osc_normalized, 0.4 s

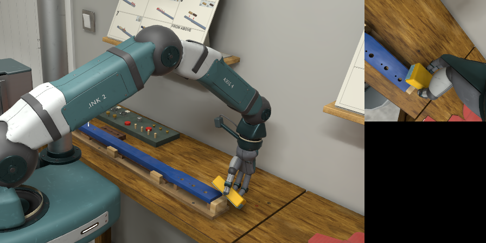R 127 554 926, 3 -67 -74, -6 74 -67, 43, tips 8 20 123, 21 75 125, 4 80 125. Base. Camera 722 -248 1547, -64 66 -39, 70 71 5

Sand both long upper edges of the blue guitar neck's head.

[0.053, 0.001, 0.006, -0.002, -0.003, -0.027, 0.42, -0.011, 0.001, 0.001, 0.000, 0.000, 0.000, 0.001, 0.006, 0.005, -0.001, 0.000, 0.002]
